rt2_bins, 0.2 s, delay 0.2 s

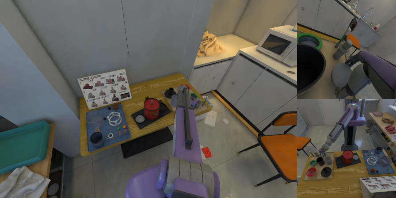R 539 -454 787, 1 0 -100, -57 -82 0, 72, tips 15 1 122, 24 88 123, 6 89 123, -8 28 67, -16 31 58. Base. Head -20 49. Camera 29 142 1672, 62 -23 -75, -35 -94 0

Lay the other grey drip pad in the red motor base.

0 135 143 145 128 128 166 98 128 128 128 128 128 128 128 128 128 128 128 127 128 128 128 128 128 128 128 128
